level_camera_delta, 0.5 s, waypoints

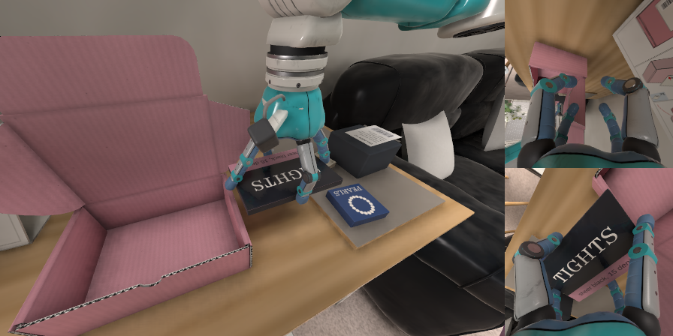R 47 172 201, 2 100 0, -36 0 93, 93, tips 0 -55 123, 84 0 118, 0 52 123, -81 0 119. L -371 129 80, 43 76 49, -89 45 7, 50, tips 0 32 123, 31 0 123, 0 -32 123, -32 0 123. Base. Head -26 39. Camera 1036, 0 63 77, 100 0 0

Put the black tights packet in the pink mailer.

R384508443501501502485t500516499i501500500m500477497r505500503 L500500501501502500501t500500500i501500500m500500500r500500500 B501500500 E501500
